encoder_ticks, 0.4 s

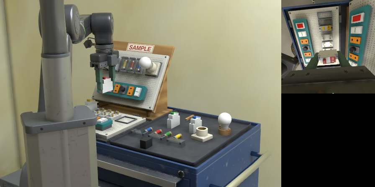R joints 25 37 51 0 91 -57, 563 -304 145, 0 0 -100, 54 -84 0, 57. Torso joints 421. Base. Camera -986 140 547, 90 -34 -26, -36 -93 -2
2329,2474,2634,2047,3085,1394,57,421,0,0,2048

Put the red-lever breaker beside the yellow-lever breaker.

2250,2549,2534,2049,3108,1473,47,421,0,0,2048
